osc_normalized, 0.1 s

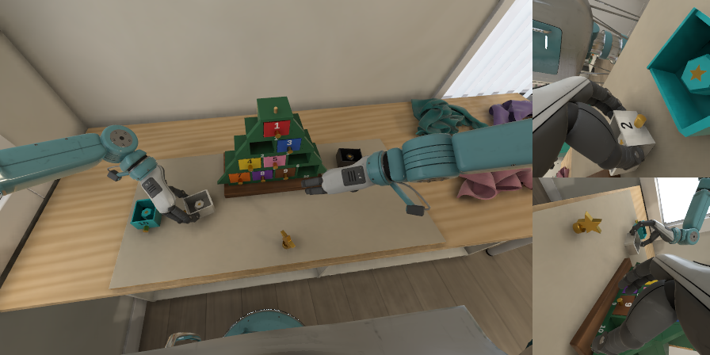R 429 -190 878, 50 0 -87, -3 100 -1, 76, tips 15 1 125, 21 92 126, 4 92 126. L 453 170 802, 16 -44 -88, 94 35 0, 52, tips 15 -15 124, 21 -81 125, 4 -82 125. Base. Camera 157 -9 1313, 59 -7 -81, -12 -99 0

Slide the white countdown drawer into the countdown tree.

[0.000, 0.000, 0.000, 0.000, 0.000, 0.000, -0.59, 0.000, 0.000, 0.000, 0.000, 0.000, 0.000, 0.000, 0.000, 0.000, -0.018, -0.010, 0.050, -0.010, -0.006, 0.027, 0.22, 0.000, 0.030, 0.019, 0.004, -0.024, 0.012, -0.003, -0.007, 0.003, 0.000, 0.000, 0.000]
